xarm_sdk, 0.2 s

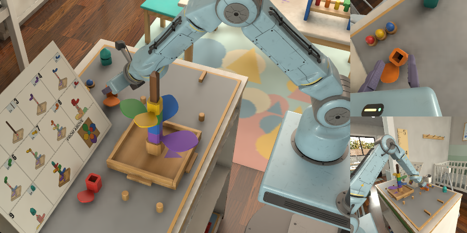R 679 57 57, 65 -21 -73, -32 -95 -1, 55. Base. Camera 116 1039 1036, 25 -66 -71, -93 -37 1
arm.set_servo_cartesian([678.9, 57.4, 56.6, -179.6, -43.0, -18.8])
arm.set_gripper_position(646)
base.move(0.0, 0.0, 0.0)

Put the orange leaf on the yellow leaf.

arm.set_servo_cartesian([687.2, 55.4, 41.6, -179.2, -43.3, -19.0])
